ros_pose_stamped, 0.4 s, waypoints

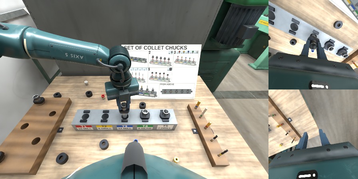R 281 -479 168, 0 -1 -100, -25 -97 1, 39. L 399 43 137, -1 0 -100, 26 -97 0, 24. Base. Head 0 44. Camera 112 0 507, 72 0 -69, 0 -100 0
right_pose: {position: {x: 0.2807, y: -0.4785, z: 0.1683}, orientation: {x: 0.992, y: -0.124, z: 0.000, w: 0.003}}
right_gripper: {position: 0.0386}
left_pose: {position: {x: 0.3991, y: 0.0425, z: 0.1372}, orientation: {x: -0.991, y: -0.132, z: 0.004, w: 0.001}}
left_gripper: {position: 0.0239}
base: {forward: 0.0000, left: 0.0000, turn_left: 0.000}
head: {pan: 0.000, tilt: 0.767}

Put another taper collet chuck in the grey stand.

right_pose: {position: {x: 0.2807, y: -0.4786, z: 0.1685}, orientation: {x: 0.992, y: -0.124, z: 0.000, w: 0.003}}
left_pose: {position: {x: 0.3983, y: 0.0421, z: 0.1001}, orientation: {x: -0.991, y: -0.132, z: 0.003, w: 0.001}}
left_gripper: {position: 0.0132}
base: {forward: -0.0002, left: 0.0001, turn_left: 0.000}
